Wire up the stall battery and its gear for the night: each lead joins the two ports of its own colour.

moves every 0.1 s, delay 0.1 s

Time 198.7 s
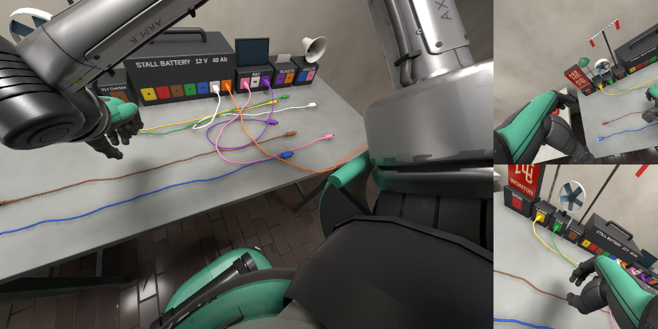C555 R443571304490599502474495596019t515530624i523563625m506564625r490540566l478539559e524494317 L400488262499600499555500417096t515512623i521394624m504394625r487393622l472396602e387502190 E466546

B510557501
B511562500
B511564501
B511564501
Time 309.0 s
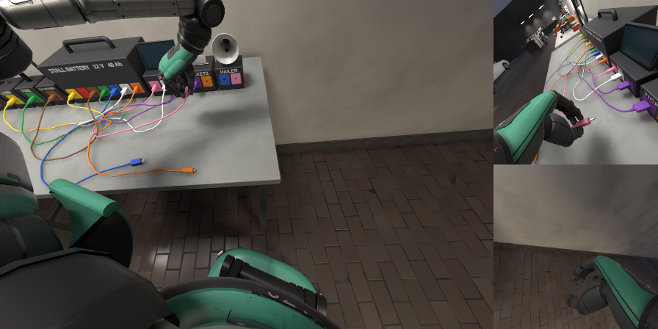C557 R616508268500600500559500581024t515527624i524566625m506566625r490540566l479539559e619519191 L448570362493599510598505519007t513466624i524444626m506444626r490457556l478458551e412511309 E521546

B523447501
B520454500
B517461500
B513469500
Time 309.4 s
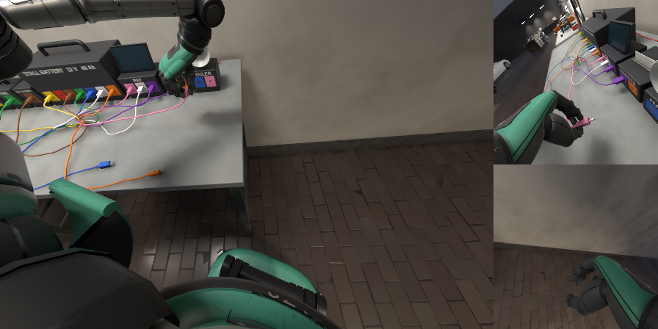C557 R616508268500600500559500581024t515527624i524566625m506566625r490540566l479539559e619519190 L448570362493599510598505519006t513465624i524444626m506443626r490457556l478458551e412511309 E521546

B509478501
Lt504484495i498508497m500509496 B505488500
Lt504481494i498510497m500511495
Lt505480493i498510496
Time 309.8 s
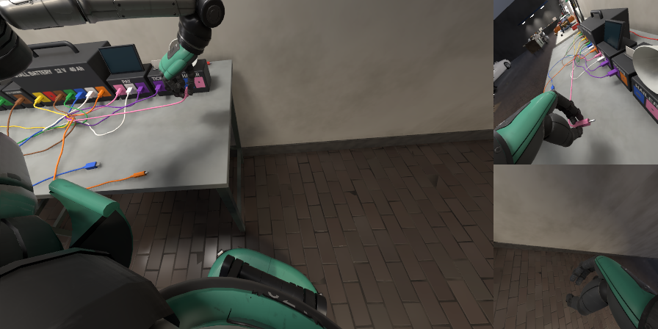C557 R616508268500600500559500581024t515527624i524566625m506566625r490540566l479539559e619519190 L448570362493599510598505518006t512465624i524444626m507443626r490457556l478458551e412511309 E521546

hold
Li498510496m498512494
hold
hold
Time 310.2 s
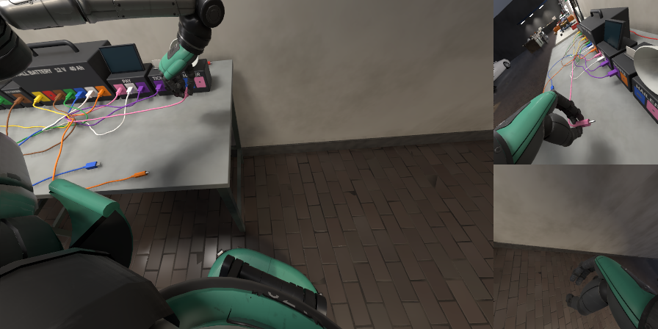C557 R616508268500600500559500581024t515527624i524566625m506566625r490540566l479539559e619519190 L448570362493599510598505518006t512465624i525445626m506443626r490457556l478458551e412511309 E521546

hold
hold
L501508501
L503516503500501500500
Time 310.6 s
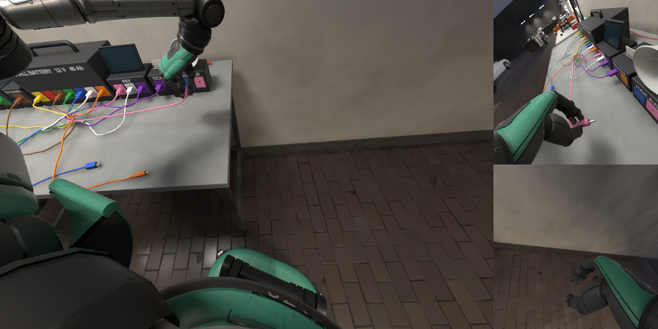C557 R616508268500600500559500581024t515527624i524566625m506566625r490540566l479539559e619519191 L448571362493599510598505518006t512465624i525445626m505443626r490457556l478458551e413512309 E521546

L503524508
L502527512501501500500
L500524514501501500500
L500517514
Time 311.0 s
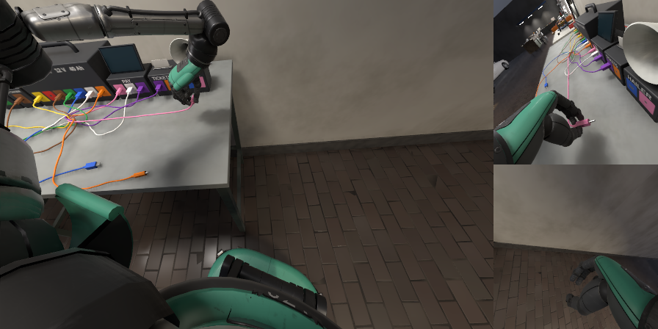C557 R616508268500600500559500581024t515527624i524566625m506566625r490540566l479539559e619519190 L449582366493599511598505517006t512465624i525445626m505443626r490457556l478458551e416516312 E521546

L500508509
hold
L500500500
hold
hold
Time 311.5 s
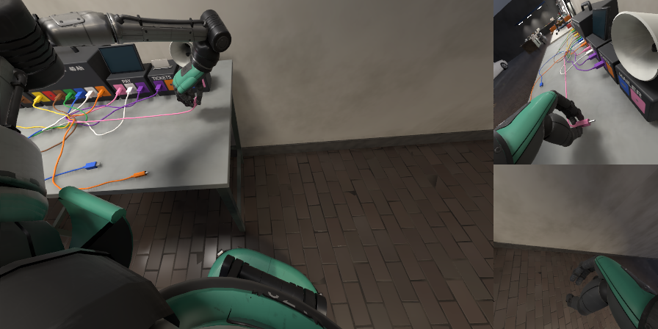C557 R616508268500600500559500581024t515527624i524566625m506566625r490540566l479539559e619519190 L449584369493599511598505517006t512465624i525445626m505443626r490457556l478458551e417517313 E521546

hold
L500499510500498500500
L499499521500496500500
L499499527500496499500e522501509
L499499528500496499500
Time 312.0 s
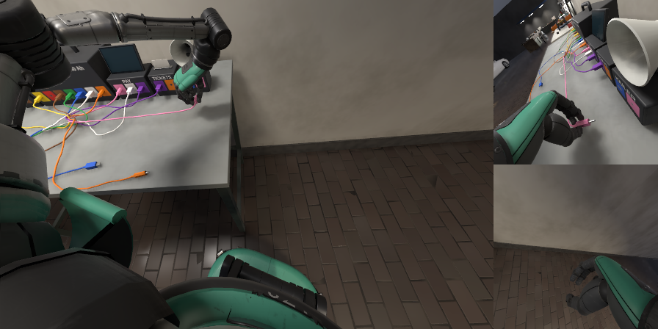C557 R616508268500600500559500581024t515527624i524566625m506566625r490540566l479539559e619519191 L449584375493599511598505520006t512465624i525445626m505443626r490457556l478458551e423518315 E521546

L498498528501495500500
L498499526501495500500
L499499522
L500499517
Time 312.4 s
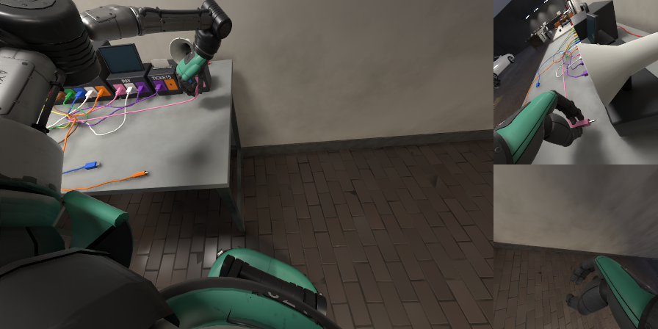C557 R616507268500600500559500581024t515527624i524566625m506566625r490540566l479539559e619519190 L448584386493599510596504526006t512465624i525445626m505443626r490457556l478458551e432520318 E521546

L500499513
L500499509
L501499506
L501498504
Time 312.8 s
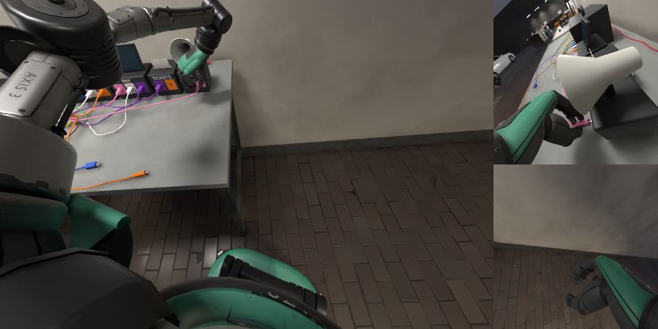C557 R616508268500600500559500581024t515527624i524566625m506566625r490540566l479539559e619519190 L448584391493599510596504526005t512465624i525445626m505443626r490457556l478458551e437522319 E521546

L501498504
L501499505
hold
hold
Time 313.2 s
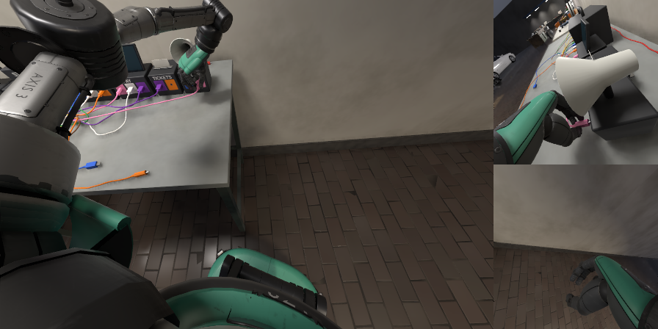C557 R616507268500600500559500581024t515527624i524566625m506566625r490540566l479539559e619519191 L448583391493599510596505526005t510464624i525445626m505443626r490457556l478458551e438522319 E521546

L501500498
L501500492
L501501484
L500500475e475490494
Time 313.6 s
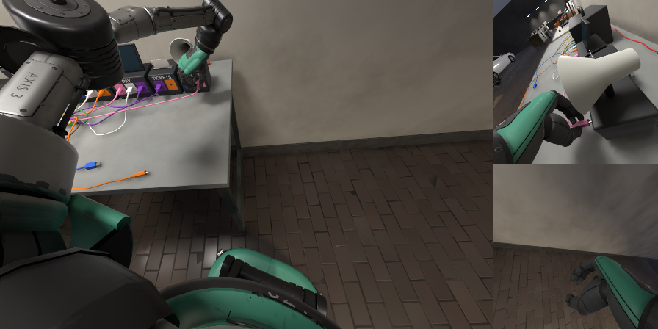C557 R616508268500600500559500581024t515527624i524566625m506566625r490540566l479539559e619519190 L448583389493599511596504526005t511464624i525445626m505443626r490457556l478458551e433521318 E521546

L500499466e472489493
L500499461e469490490
L501501464
L500500471
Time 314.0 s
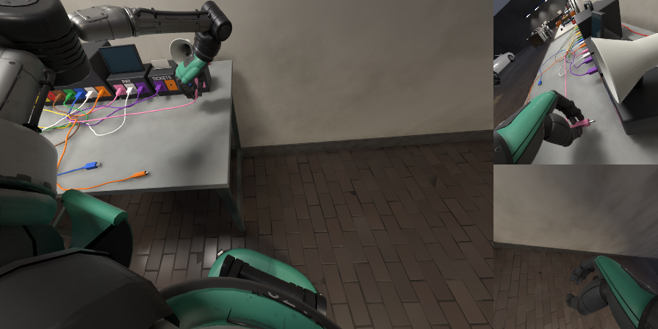C557 R616508268500600500559500581024t515527624i524566625m506566625r490540566l479539559e619519191 L448584375493599511596504526005t511465624i525445626m505443626r490457556l478458551e422517314 E521546

L500500483
hold
hold
L500500500499500500500
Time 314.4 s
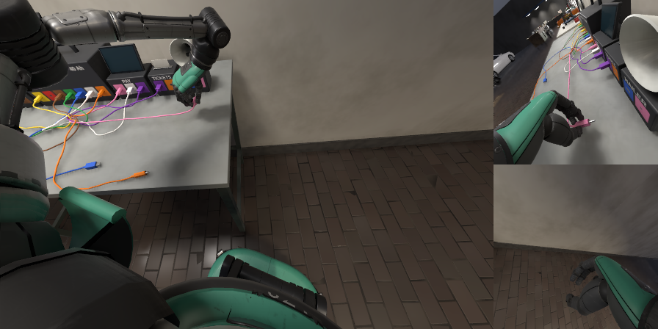C557 R616508268500600500559500581024t515527624i524566625m506566625r490540566l479539559e619519191 L448584370493599511596504526005t511465624i525445626m505443626r490457556l478458551e419517313 E521546

hold
hold
L500499510
L500499521500499499500
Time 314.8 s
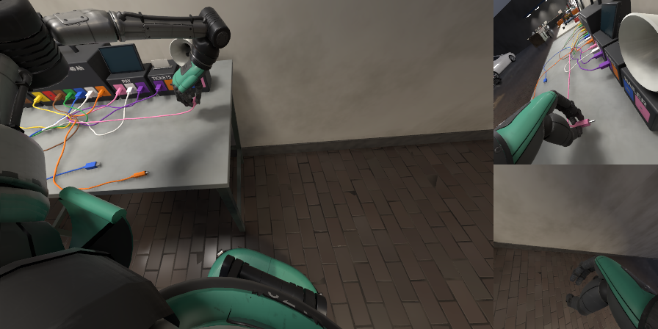C557 R616508268500600500559500581024t515527624i524566625m506566625r490540566l479539559e619519191 L448584370493599510596504526005t511465624i525445626m505443626r490457556l478458551e420517314 E521546

L501499527
L501499527500499500500
L500498526500499500500
L500499525
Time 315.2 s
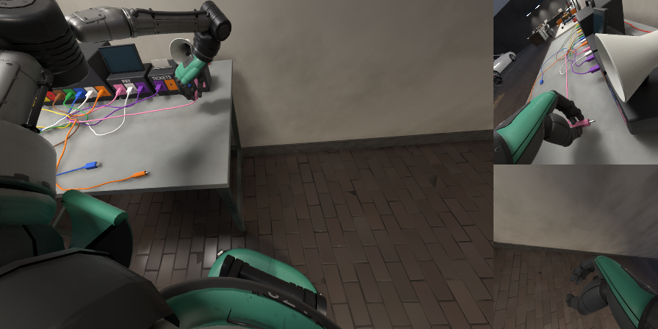C557 R616508268500600500559500581024t515527624i524566625m506566625r490540566l479539559e619519190 L448583380493599509596504527005t511465624i525445626m505443626r490457556l478458551e428519317 E521546

L500499522
L500499518
L500499513
L501499509
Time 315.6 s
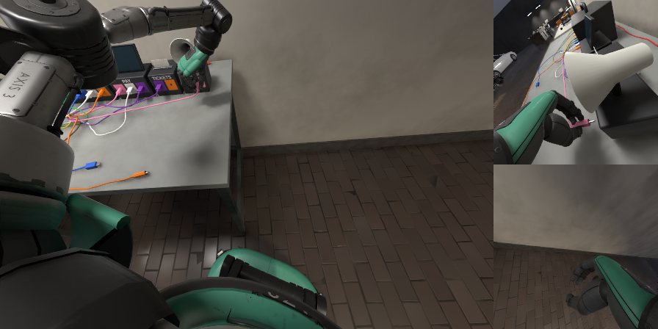C557 R616508268500600500559500581024t515527624i524566625m506566625r490540566l479539559e619519190 L448583389493599509596504528005t511465624i525445626m505443626r490457556l478458551e436522318 E521546

L501498506
L501498504
L500498504
L500500504
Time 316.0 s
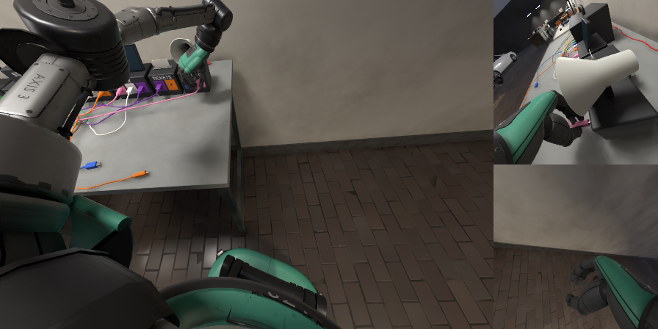C557 R616508268500600500559500581024t515527624i524566625m506566625r490540566l479539559e619519191 L448583391493599509596504528005t511464624i525445626m505443626r490457556l478458551e439523319 E521546

L501500504
hold
hold
hold
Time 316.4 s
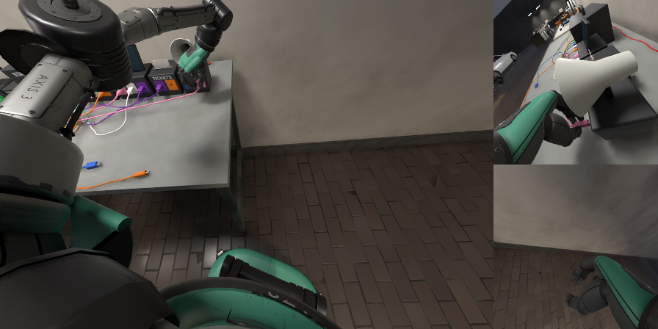C557 R616508268500600500559500581024t515527624i524566625m506566625r490540566l479539559e619519191 L448583392493599509596504528005t510464624i525445625m505442626r490457556l478458551e439523319 E521546

L501500498
L501500492e487491497
L501501483
L500500475
